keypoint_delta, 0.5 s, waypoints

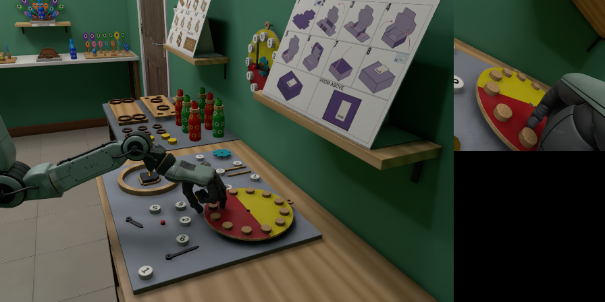R -37 563 862, 31 95 -3, 94 -31 -10, 29, tips 20 23 148, 20 90 150, 8 52 89, -13 49 80. Base. Camera 610, 1 42 91, 100 -2 0

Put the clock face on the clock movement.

R500500499521493500478508505t501519497i502480497m500500497r500500497 B500500501
